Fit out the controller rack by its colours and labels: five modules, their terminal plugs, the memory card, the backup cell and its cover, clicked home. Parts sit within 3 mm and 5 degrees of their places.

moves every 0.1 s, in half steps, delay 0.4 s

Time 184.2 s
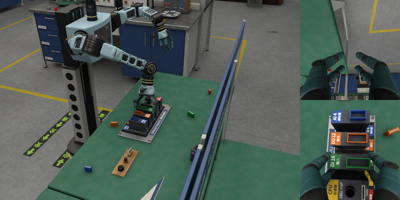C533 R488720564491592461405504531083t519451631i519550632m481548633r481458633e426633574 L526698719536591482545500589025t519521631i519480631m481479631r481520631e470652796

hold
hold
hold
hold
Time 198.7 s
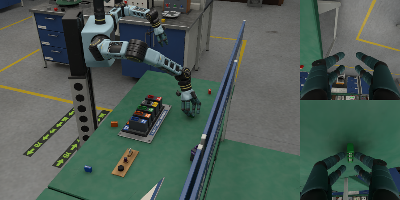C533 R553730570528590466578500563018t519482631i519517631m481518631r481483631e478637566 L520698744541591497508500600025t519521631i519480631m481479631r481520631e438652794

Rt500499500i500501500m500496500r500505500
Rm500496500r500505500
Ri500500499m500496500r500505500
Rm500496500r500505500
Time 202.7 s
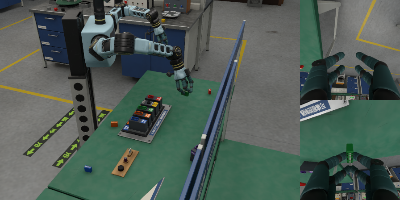C533 R545704584536590475557499582007t519488629i519511630m481506629r481497629e465626559 L520698744541591497508500600025t519521631i519480631m481479631r481520631e438652794

B489486439
B489484434
B489484434
B489486439
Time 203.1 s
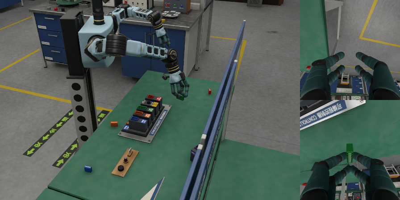C533 R535703570534590472564500577007t519488629i519511630m481506629r481497629e456626553 L524698731540591493517500599025t519521631i519480631m481479631r481520631e445652790

B491488448
R498496505500500500500 B493491462
R499498504 B496495478
hold
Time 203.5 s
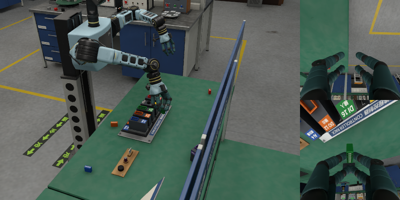C533 R508704539528590466578499563007t519488629i519511630m481506629r481497629e427626539 L529698700538591485536500593025t519521631i519480631m481479631r481520631e463652773

hold
Rt500530481i500455459
hold
hold
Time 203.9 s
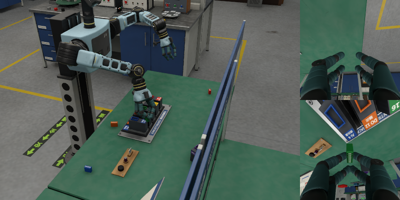C533 R491704527525590464584499554007t519488629i519511630m481506629r481497629e408626534 L529697684536591482545500589025t519521631i519480631m481479631r481520631e473652762

hold
hold
hold
R495498521500490500500
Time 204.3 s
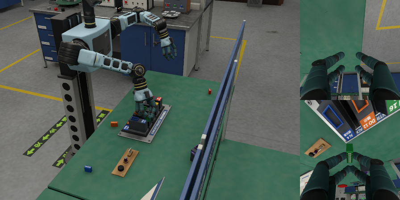C533 R493704527524590464584499555007t519488629i519511630m481506629r481497629e409626534 L529698685536591482545500589025t519521631i519480631m481479631r481520631e473652762

R492498541500478500500
R487496569499464498500
R483496587502454499500
R483496598502448499500
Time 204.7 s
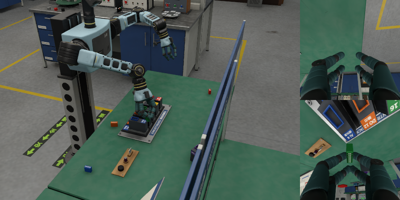C533 R492704527524590464584499555007t519488629i519511630m481506629r481497629e409626534 L529698685536591482545500589025t519521631i519480631m481479631r481520631e473652762

R482498602502446499500
R485498597502448499500
R486498588502454499500
R486504573502462499500
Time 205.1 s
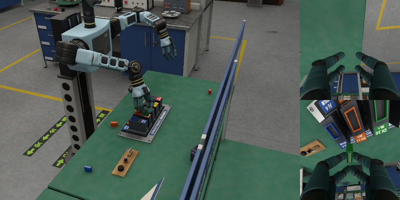C533 R491703540532590470570499572007t519488629i519511630m481506629r481497629e406625533 L529698685536591482545500589025t519521631i519480631m481479631r481520631e473652762

R490510559502468499500
R492518537502478499500
R495522521
R496520508
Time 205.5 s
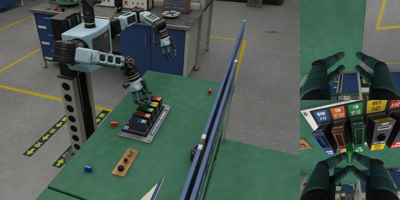C533 R489703556540590481546499589007t519488629i519511630m481506629r481497629e404625533 L529698685536591482545500589025t519521631i519480631m481479631r481520631e473652762

hold
hold
hold
hold
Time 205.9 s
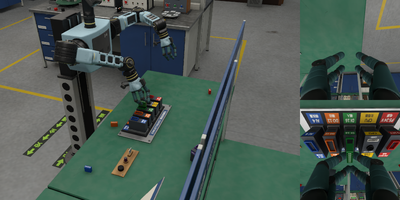C533 R488706563542590486535498594007t519488629i519511630m481506629r481497629e405625533 L529698685536591482545500589025t519521631i519480631m481479631r481520631e473652762

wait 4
R496502501
R496506501
R496508501
R496508499
R497506499
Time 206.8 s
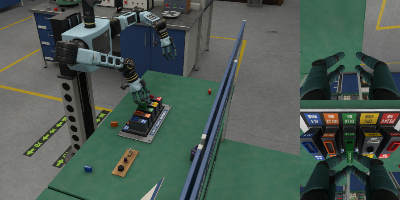C533 R488707563542590487535498594007t519488629i519511630m481506629r481497629e406625533 L529698685536591482545500589025t519521631i519480631m481479631r481520631e473652762

R497508499
R498508501
R498510501i500455458
R497514499
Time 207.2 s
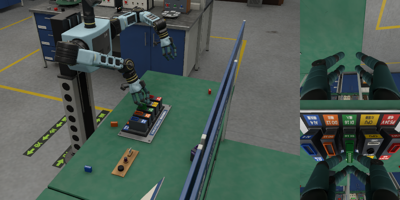C533 R488708563542590487535498594007t519488629i519511630m481506629r481497629e406626533 L529698685536591482545500589025t519521631i519480631m481479631r481520631e473652762

R499518498
R499522498
R499524498
R499524496
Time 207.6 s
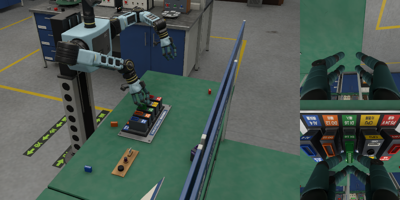C533 R487709563542590487535498594006t519488629i519511630m481506629r481497629e406626533 L529698685536591482545500589025t519521631i519480631m481479631r481520631e473652762

R499526496t500531479i500456461
hold
hold
hold
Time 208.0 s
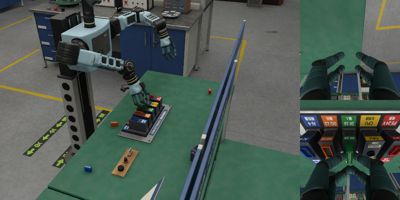C533 R488711563542590487535498594006t518488629i519511630m481506629r481497629e407626533 L529698685536591481545500589025t519521631i519480631m481479631r481520631e473652762

hold
R494514496
R494506496e496510495
R494502496
R495498498
R495498498
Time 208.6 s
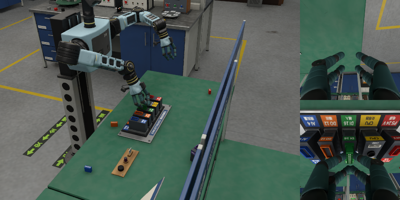C533 R488711563542590487535497594006t518488629i519510629m481506629r481497629e408626534 L529698685536591481545500589025t519521631i519480631m481479631r481520631e473652762

hold
hold
hold
hold
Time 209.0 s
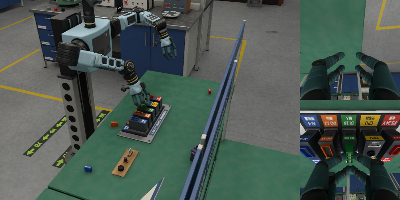C533 R488711563542590487535497594006t518488629i519511630m481506629r481497629e407627533 L530698685536591482545500589025t519521631i519480631m481479631r481520631e473652762

Rt500517492i500473485m500476484r500524484
Rt500499500i500499500m500501500r500501500
Rt500498500i500502500m500502500r500498500
Rt500496500i500504500m500504500r500496500
Ri500503499r500496499
hold
Rt500502500
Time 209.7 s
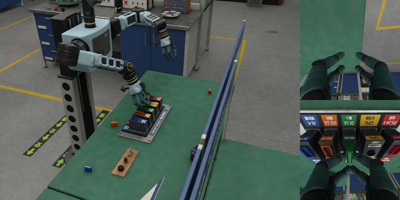C533 R488710563542590487535497594008t518487629i519512630m481507629r481496630e407627533 L529698685536591482545500589025t519521631i519480631m481479631r481520631e473652762

hold
hold
Rt500499500i500501500m500505500r500493501
Rt500497501i500502501m500507501r500491501
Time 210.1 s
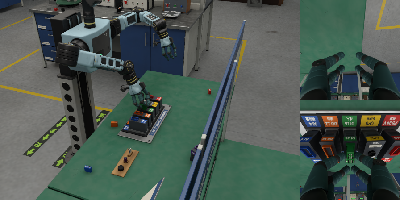C533 R487710563542590487535498594016t518484629i519516630m481510630r481492629e407627533 L529698685536591482545500589025t519521631i519480631m481479631r481520631e473652762

Rt500496501m500507501r500492501
Rt500497501i500502501m500505501r500495501
Rt500498501r500497501
R498494501
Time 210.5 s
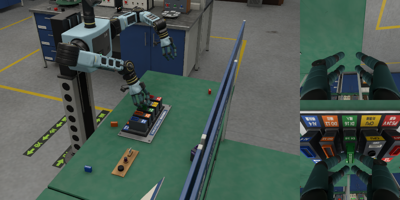C533 R487710563542590487535498594014t518486629i519516630m481511630r481490629e407627533 L529698685536591482545500589025t519521631i519480631m481479631r481520631e473652762

R498478501t500499501
R497458497500502500500
R488446479500512500500
R475446456501522502500t500498500i500503500m500503500r500497500
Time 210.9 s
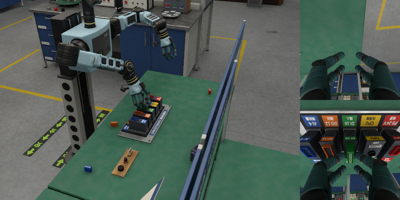C533 R487710563542590487535498594020t518482630i519518631m481518630r481482631e407627533 L529698685536591482545500589025t519521631i519480631m481479631r481520631e473652762

R463460433499536503500
R455476418499544504500r500498500
R451486413499548504500
R454490417499546504500
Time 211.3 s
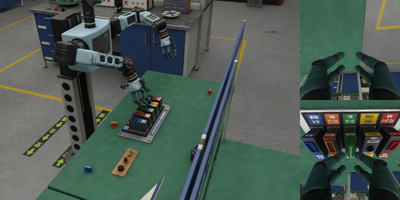C533 R487705562542590486537498593021t518481631i519518631m481518631r481482631e404625533 L529698685536591482545500589025t519521631i519480631m481479631r481520631e473652762

R458492426499542503500
R463494433499538503500
R469494443499532503500e476524494
R474496452499526503500e483520495
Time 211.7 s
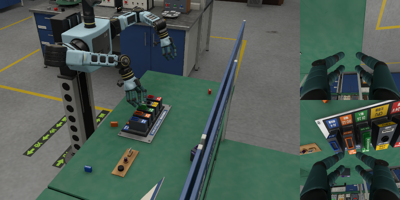C533 R480699549536591477557498582026t518479631i519521631m481521631r481479631e394628531 L529698685536591482545500589025t519521631i519480631m481479631r481520631e473652762

R480496463499520503500e488516496
R484496474499516503500
R488498485
R493498494
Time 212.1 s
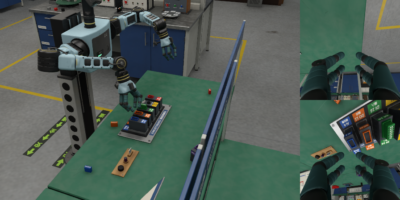C533 R474698537529591470574499567026t518479631i519521631m481521631r481479631e387633529 L529698685536591482545500589025t519521631i519480631m481479631r481520631e473652762

hold
hold
hold
B504498500
